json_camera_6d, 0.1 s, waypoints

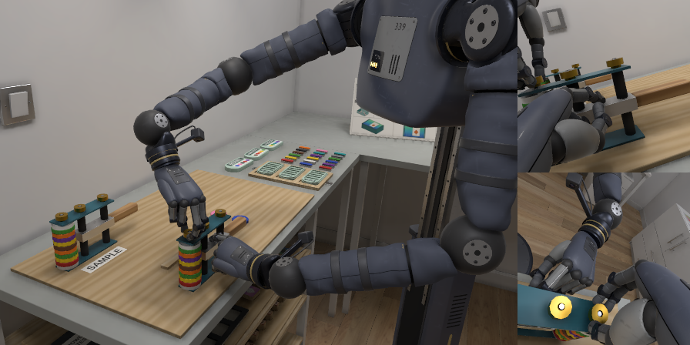R -143 118 902, -5 93 35, 69 29 -67, 17, tips 15 31 124, 24 64 125, 6 63 125, -9 40 59, -21 40 54. L -66 200 981, -27 44 86, 75 65 -11, 0, tips 33 -78 94, 29 -110 122, 6 -40 64, -10 -37 59, -22 -38 54. Camera 1423, 4 -94 -35
{"right": {"position": [-0.143, 0.118, 0.902], "rotation": [0.724, -0.211, 0.657, 0.689, 0.286, -0.667], "gripper": 0.017, "thumb": [0.015, 0.031, 0.124], "index": [0.024, 0.064, 0.125], "middle": [0.006, 0.063, 0.125], "ring": [-0.009, 0.040, 0.059], "little": [-0.021, 0.040, 0.054]}, "left": {"position": [-0.066, 0.200, 0.981], "rotation": [0.606, -0.613, 0.507, 0.749, 0.653, -0.107], "gripper": 0.000, "thumb": [0.033, -0.078, 0.094], "index": [0.029, -0.110, 0.122], "middle": [0.006, -0.040, 0.064], "ring": [-0.010, -0.037, 0.059], "little": [-0.022, -0.038, 0.054]}}

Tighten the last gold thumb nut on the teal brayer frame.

{"right": {"position": [-0.144, 0.120, 0.901], "rotation": [0.999, 0.034, 0.029, 0.015, 0.350, -0.937], "gripper": 0.003, "thumb": [0.016, 0.041, 0.121], "index": [0.023, 0.059, 0.123], "middle": [0.006, 0.058, 0.123], "ring": [-0.009, 0.041, 0.057], "little": [-0.021, 0.041, 0.052]}, "left": {"position": [-0.065, 0.213, 0.984], "rotation": [0.598, -0.617, 0.512, 0.766, 0.627, -0.138], "gripper": 0.000, "thumb": [0.033, -0.078, 0.094], "index": [0.022, -0.085, 0.126], "middle": [0.006, -0.040, 0.064], "ring": [-0.010, -0.037, 0.059], "little": [-0.022, -0.037, 0.055]}}
